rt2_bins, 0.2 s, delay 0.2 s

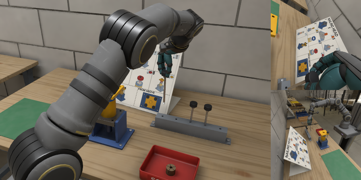R 601 -59 250, -2 -2 -100, 73 69 -3, 20, tips 13 22 104, 20 55 105, 6 55 105. Base. Camera -177 -264 605, 82 33 -47, 38 -93 0

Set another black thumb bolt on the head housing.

0 113 157 152 124 130 174 238 128 128 128 128 128 128 128 128 128 128 128 128
